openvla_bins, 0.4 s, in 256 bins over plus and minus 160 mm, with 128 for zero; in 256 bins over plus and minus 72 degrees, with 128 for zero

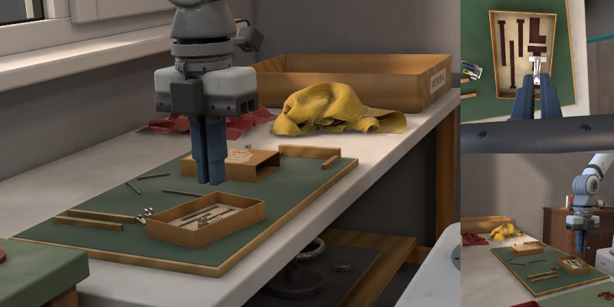R -22 22 883, 6 97 24, 83 9 -55, 7. Camera 321, -6 -97 -25

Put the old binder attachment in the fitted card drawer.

123 137 125 124 66 112 81
